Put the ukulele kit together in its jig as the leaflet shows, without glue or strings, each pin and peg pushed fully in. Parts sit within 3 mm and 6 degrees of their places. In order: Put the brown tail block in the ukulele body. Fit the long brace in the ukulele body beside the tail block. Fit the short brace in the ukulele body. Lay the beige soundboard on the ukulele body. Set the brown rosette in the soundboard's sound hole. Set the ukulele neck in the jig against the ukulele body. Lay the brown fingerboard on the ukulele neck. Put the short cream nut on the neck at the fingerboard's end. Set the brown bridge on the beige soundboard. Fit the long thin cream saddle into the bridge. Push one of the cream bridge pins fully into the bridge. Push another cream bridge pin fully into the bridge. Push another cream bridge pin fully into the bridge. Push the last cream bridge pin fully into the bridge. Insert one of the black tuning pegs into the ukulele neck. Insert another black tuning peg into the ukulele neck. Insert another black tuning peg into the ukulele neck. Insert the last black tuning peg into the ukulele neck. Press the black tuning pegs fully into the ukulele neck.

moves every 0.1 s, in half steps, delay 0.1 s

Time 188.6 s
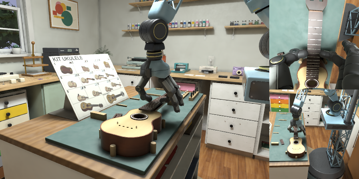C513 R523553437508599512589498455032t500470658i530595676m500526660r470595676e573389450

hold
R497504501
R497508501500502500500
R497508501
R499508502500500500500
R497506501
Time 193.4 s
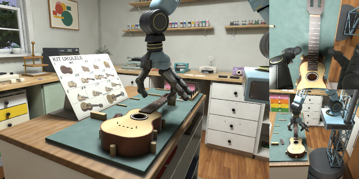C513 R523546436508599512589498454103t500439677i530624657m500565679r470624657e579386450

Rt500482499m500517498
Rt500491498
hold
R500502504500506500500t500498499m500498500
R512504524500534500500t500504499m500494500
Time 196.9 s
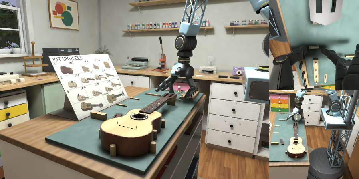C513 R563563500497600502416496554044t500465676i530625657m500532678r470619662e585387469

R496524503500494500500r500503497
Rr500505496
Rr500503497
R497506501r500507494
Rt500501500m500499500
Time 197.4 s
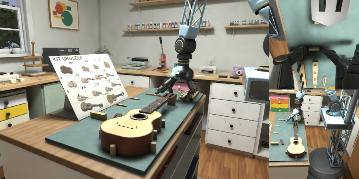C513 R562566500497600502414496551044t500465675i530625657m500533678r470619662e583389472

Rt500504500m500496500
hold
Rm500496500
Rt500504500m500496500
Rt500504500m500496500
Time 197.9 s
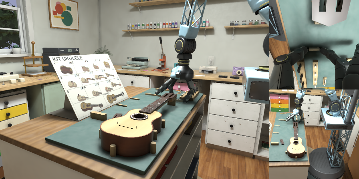C513 R563566500497600502414497551038t500467675i530625657m500529678r470625657e583389472

Rm500496500
Rt500504500m500496500
Rt500504500m500496500
Rt500501500m500499500
Rt500504499i500496503m500495498r500498502
R496506503t500505498i500493506m500492497r500493506
R496502503i500493506r500490508
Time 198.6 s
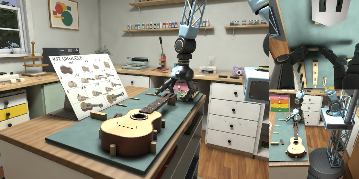C513 R563566500497600502414497551032t500469676i530623659m500524678r470624658e583389472

R496476503t500506499i500492506m500493498r500491507
R495446497i500492506r500492506
R484418478i500492506r500492505e587440416
R468410457500498500500i500492505r500492505e601440412
R448428431i500492505r500492505e590452424
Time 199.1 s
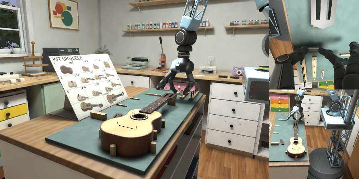C513 R560554498496600503414495551031t500470676i530611667m500524677r470610668e590383463

R433454410499496497500i500492505m500492498r500492505e561470437
R424478399499494497500i500492505r500492505
R422488393498494499500i500492504r500493504
R428498399497494501500
R433506410
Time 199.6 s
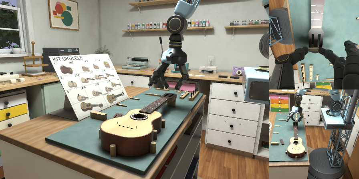C513 R544544473497600503412496547031t500470676i530599675m500524678r470599675e598377449

R453522438498496499500i500497501
R474534467
R489528490
hold
R500502500499500502500
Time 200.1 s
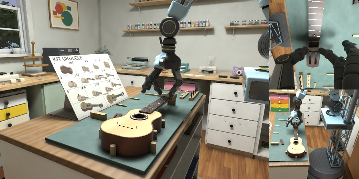C513 R536548462498600502411497545031t500470676i530595676m500524678r470598675e589380445

hold
R496504503
R496508503499502502500
R499512502500506504500
R501512503
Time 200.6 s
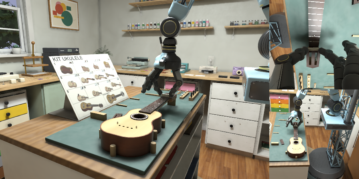C513 R536549462496600502411496546031t500470676i530595676m500524678r470598675e589380446

R499510502
R497508501
hold
R498506499
hold
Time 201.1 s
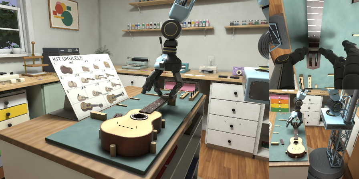C513 R536550462495600502412494547031t500470676i530595676m500524678r470598675e588381446

R497506501
R498506504
hold
hold
hold
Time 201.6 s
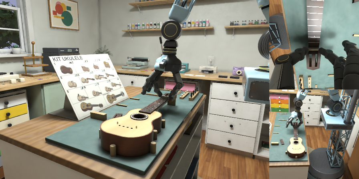C513 R536551462495600502412494547031t500470676i530595676m500524678r470598675e588381446

Rt500504499m500495499
Rt500501500m500499500
Rt500499500m500501500
hold
Rt500499500m500501500
Rt500498500
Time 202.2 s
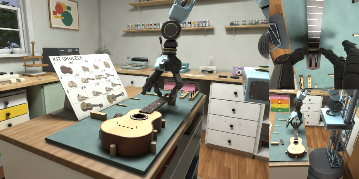C513 R536551462495600502412494547033t500469676i530595676m500526678r470598675e588381446

Rt500497500m500503500
hold
Rt500499500i500514493m500504500r500513492
Ri500517491m500503500r500519488
Rt500501500i500517490r500520487
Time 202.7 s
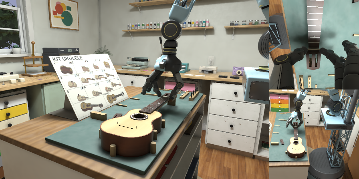C513 R536551462495600502412494547039t500466676i530597675m500528678r470600674e588381446

Ri500515489r500515489
Ri500513490m500501500r500509493
Ri500510492r500505496
Ri500506495r500503497
R494496499500504500500t500498500m500502500r500502498
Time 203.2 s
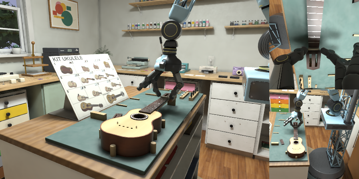C513 R536551462495600502412494547041t500467676i530622659m500531678r470623659e588381446

R479472492500512500500t500494500m500506500r500503498
R458454481498526499500t500491500i500501499m500509500r500504496
R428462466499544497500t500489500m500511500r500502498
R404482456497560496500t500488500m500512500r500501499
R388498448497570496500t500487500m500512500
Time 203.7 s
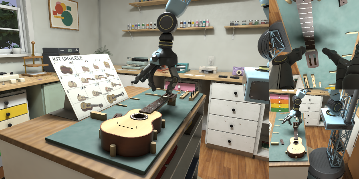C513 R529543458496600503422495562056t500460676i530624657m500539678r470625657e590380441

R382502445498576499500t500487500m500512500
R381504442498578499500t500488500m500511500
R380506441496576498500
R382522445496574500500
R390540451497570501500
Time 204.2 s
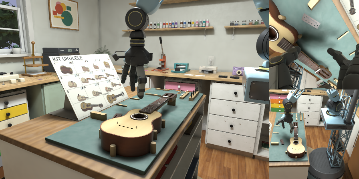C513 R500543443500600502478498597088t500443676i530625657m500555678r470625657e571389427

R420568464499550502500
R454586479499526502500
R482582495499510502500
R495562502
R499536502
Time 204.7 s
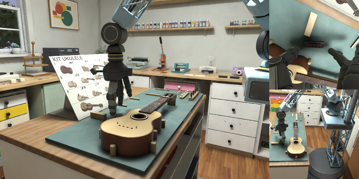C513 R483559435502600501516499599091t500441676i530625657m500556678r470625657e553405419

hold
hold
hold
hold
hold
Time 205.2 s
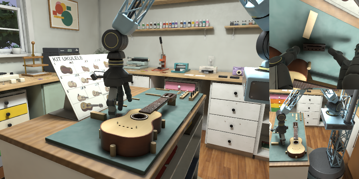C513 R483563435501600500516499599091t500441676i530625657m500556678r470625657e551407419

R499520502
R499534502
R499530502
hold
hold
hold
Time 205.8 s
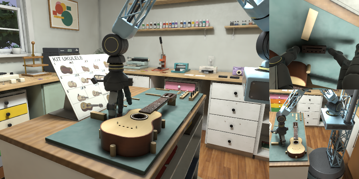C513 R483567435501600501515499599092t500441676i530625657m500557678r470625657e549409419

Rt500502500m500498500
Rt500505500m500495500
hold
Rm500495500
Rt500505500m500495500
Rm500495500
Rt500505500m500495500
Rt500505500m500495500
Rt500505500m500495500
Rt500505500m500495500
Rt500505500m500495500
Rt500505500m500495500
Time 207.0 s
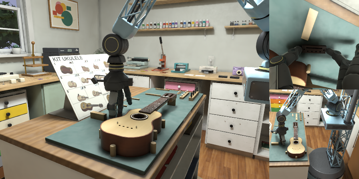C513 R483567435501600500515500599077t500449676i530625657m500549678r470625657e549408419

Rt500501500m500500501
Rt500503500i500498502m500495500r500498502
R497506505t500504500i500493506m500493500r500493506
R493506519
R488506532t500505500i500492506r500492506
R486504540i500492506r500492506
R486504540i500492506r500492506
R489504526i500492505r500492505
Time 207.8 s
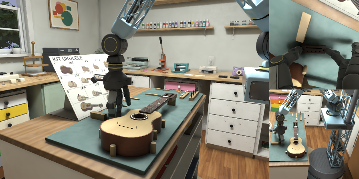C513 R482566440501600500515499599074t500449676i530616664m500547678r470616664e548409422

R495504511i500493504r500494504
hold
Ri500497502r500497502
hold
hold
Rt500502500m500497500r500499500
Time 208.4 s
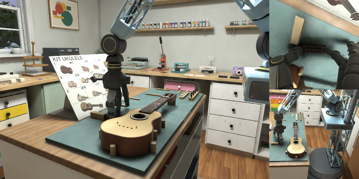C513 R481566443501600500515499599074t500450676i530606671m500547678r470606671e547410424

Rt500499500i500501499m500499500r500501499
Rm500501500
Rt500499500
Rt500499500m500501500
Rt500498500m500502500
Rt500494500i500501499m500506500r500502499
Rt500491500i500509494m500511500r500509494
Rt500494500i500514491m500511500r500512492
Ri500514490m500510500r500513491
Ri500509493r500510492
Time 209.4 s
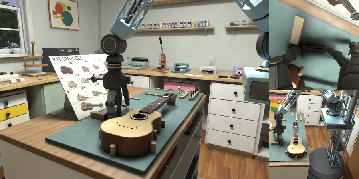C513 R481566443501600501515499599092t500442676i530614665m500557678r470613666e547410424

Ri500506495r500506495
Rm500499500
Rm500496500r500505496
Rm500499500r500504496
Rt500503500i500497503m500494500r500501499
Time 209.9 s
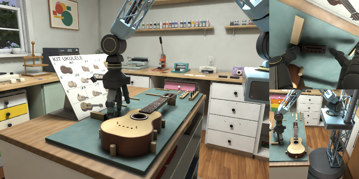C513 R481567443501600501515499599096t500441676i530624657m500561678r470622660e547410424

Rt500504500i500493506r500495504
R497492501i500493506m500495500r500493506
R497470501i500493506m500496500r500492506
R497456501t500497500i500505495m500501500r500505496
R499454502i500507494r500507494
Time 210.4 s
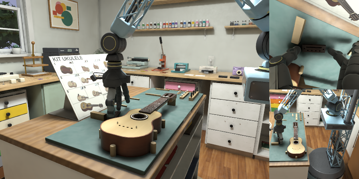C513 R481564443501600501515499599087t500444676i530618663m500555678r470618663e548408424

R497470501i500505496
R497488501i500505496
Rr500502498
hold
Rt500499500m500501500
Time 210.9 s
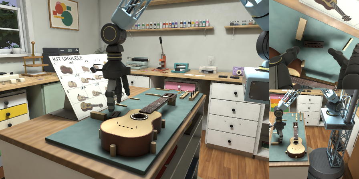C513 R481557443501600501515499599092t500441676i530624658m500556678r470622659e552404423

Rt500493502i500502498m500507502
Rt500481503m500519502
Rt500475502m500523502
Rt500475499m500522499
Rt500482498m500513499
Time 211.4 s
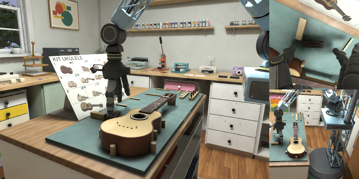C513 R481557443501600500515499599131t500422679i530623659m500577680r470622659e552405423

Rm500510498
Rt500495498
Rt500497498m500504499
R497496501500494500500t500501499i500502498m500498500r500502498
R497478501500474500500t500504499m500494500
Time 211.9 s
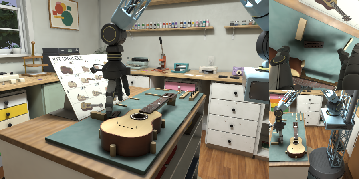C513 R481557443501600501515499599152t500408676i530623659m500590678r470622659e552405423

R499466502500450500500t500508500m500491500
R498472504500428500500t500510499m500490499r500503497
R498488504498414499500t500511499m500490499
R496500503498408499500t500509500m500490500
R498502504498408499500t500508500m500490500
